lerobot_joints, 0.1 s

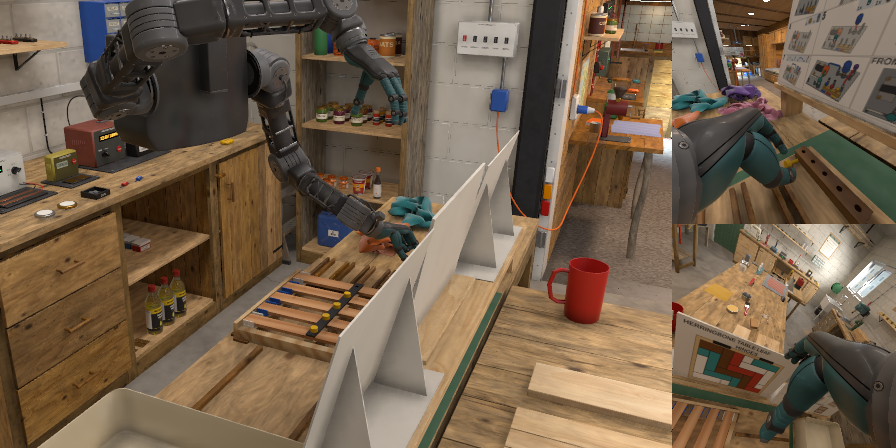R joints 121 17 -100 84 -95 77 -112, 592 9 590, 0 0 -100, 100 0 0, 96, tips 15 -12 123, 21 106 124, 4 106 125, -13 107 122. L joints -14 24 -14 104 -35 -75 129, 452 401 100, 56 11 -82, 1 -99 -13, 13, tips 15 -27 124, 15 -67 125, 6 -43 74, -10 -40 66. Torso joints 603. Base. Camera 1385 -1105 866, -59 73 -35, 77 63 2
{"right_j1.pos": 120.9, "right_j2.pos": 16.8, "right_j3.pos": -100.3, "right_j4.pos": 84.2, "right_j5.pos": -94.7, "right_j6.pos": 77.4, "right_j7.pos": -111.6, "right_grip.pos": 100, "right_thumb_x.pos": 15.0, "right_thumb_y.pos": -12.0, "right_thumb_z.pos": 123.1, "right_index_x.pos": 21.1, "right_index_y.pos": 105.6, "right_index_z.pos": 124.2, "right_middle_x.pos": 4.0, "right_middle_y.pos": 106.3, "right_middle_z.pos": 125.3, "right_ring_x.pos": -12.5, "right_ring_y.pos": 106.7, "right_ring_z.pos": 121.6, "left_j1.pos": -13.7, "left_j2.pos": 24.2, "left_j3.pos": -13.5, "left_j4.pos": 104.5, "left_j5.pos": -35.3, "left_j6.pos": -75.0, "left_j7.pos": 128.9, "left_grip.pos": 14, "left_thumb_x.pos": 15.1, "left_thumb_y.pos": -27.0, "left_thumb_z.pos": 124.5, "left_index_x.pos": 15.3, "left_index_y.pos": -66.6, "left_index_z.pos": 125.2, "left_middle_x.pos": 6.3, "left_middle_y.pos": -43.5, "left_middle_z.pos": 74.4, "left_ring_x.pos": -9.9, "left_ring_y.pos": -40.2, "left_ring_z.pos": 65.9, "t1.pos": 602.8, "forward.pos": 0.0, "left.pos": 0.0, "turn_left.pos": 0.0}

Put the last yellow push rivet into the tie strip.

{"right_j1.pos": 120.9, "right_j2.pos": 16.8, "right_j3.pos": -100.4, "right_j4.pos": 84.3, "right_j5.pos": -94.7, "right_j6.pos": 77.3, "right_j7.pos": -111.5, "right_grip.pos": 100, "right_thumb_x.pos": 14.9, "right_thumb_y.pos": -12.0, "right_thumb_z.pos": 123.1, "right_index_x.pos": 21.1, "right_index_y.pos": 105.6, "right_index_z.pos": 124.3, "right_middle_x.pos": 3.9, "right_middle_y.pos": 106.3, "right_middle_z.pos": 125.3, "right_ring_x.pos": -12.6, "right_ring_y.pos": 106.7, "right_ring_z.pos": 121.6, "left_j1.pos": -12.5, "left_j2.pos": 21.5, "left_j3.pos": -11.3, "left_j4.pos": 102.1, "left_j5.pos": -36.8, "left_j6.pos": -77.6, "left_j7.pos": 133.5, "left_grip.pos": 13, "left_thumb_x.pos": 15.0, "left_thumb_y.pos": -27.6, "left_thumb_z.pos": 124.2, "left_index_x.pos": 15.5, "left_index_y.pos": -67.1, "left_index_z.pos": 125.5, "left_middle_x.pos": 6.2, "left_middle_y.pos": -43.5, "left_middle_z.pos": 73.9, "left_ring_x.pos": -9.8, "left_ring_y.pos": -40.2, "left_ring_z.pos": 66.0, "t1.pos": 603.7, "forward.pos": 0.1, "left.pos": -0.2, "turn_left.pos": 0.0}
